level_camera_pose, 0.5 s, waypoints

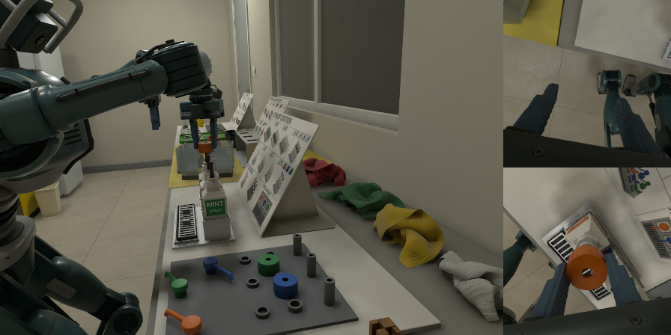R -138 175 939, 1 100 0, 98 -1 -21, 41. L -329 140 1148, 1 100 0, 19 0 -98, 65. Base. Camera 392, -1 26 97, 100 5 0
R465544485501600500598499479041 L418535537501600500519500402065 B500500500

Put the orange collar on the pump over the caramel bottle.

R465555485501600501598499479035
